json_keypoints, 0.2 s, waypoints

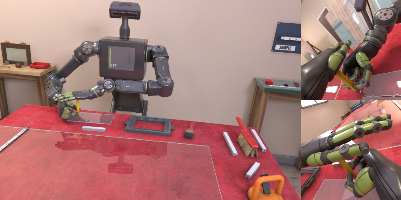R 464 -136 45, 2 92 -39, 100 -1 3, 3, tips 18 34 106, 19 58 107, 6 45 63, -10 43 56, -22 41 51. L 466 -174 68, 19 -42 -89, -37 80 -46, 29, tips 55 -104 75, 27 -143 97, 5 -153 102, -18 -145 97, -40 -124 84. Base. Camera 1629 316 593, -93 -8 -35, -10 99 7
{"right": {"points": [461.4, -246.3, 91.3, 452.7, -135.7, 44.2, 475.5, -135.9, 44.9], "thumb": [18.0, 33.6, 106.2], "index": [18.6, 57.6, 107.3], "middle": [6.4, 45.1, 63.0], "ring": [-10.2, 42.8, 56.4], "little": [-21.9, 41.5, 51.2]}, "left": {"points": [443.4, -123.3, 174.4, 456.7, -154.3, 56.6, 475.0, -193.9, 79.5], "thumb": [55.3, -103.9, 74.7], "index": [27.1, -143.2, 96.9], "middle": [4.7, -153.2, 101.7], "ring": [-17.7, -144.9, 97.4], "little": [-39.9, -124.3, 83.8]}, "base": [0.0, 0.0, 0.000]}

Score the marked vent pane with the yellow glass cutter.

{"right": {"points": [461.6, -246.3, 91.0, 454.3, -135.7, 44.0, 474.2, -135.9, 44.7], "thumb": [18.0, 42.7, 102.1], "index": [20.5, 46.7, 99.8], "middle": [6.3, 44.9, 63.3], "ring": [-10.6, 42.3, 56.8], "little": [-21.5, 41.5, 51.2]}, "left": {"points": [444.1, -123.0, 170.1, 457.4, -154.2, 52.4, 475.8, -193.9, 75.3], "thumb": [55.4, -104.3, 75.0], "index": [26.9, -143.8, 96.5], "ring": [-18.2, -145.3, 97.6], "little": [-39.7, -124.4, 84.1]}, "base": [0.0, 0.1, 0.000]}
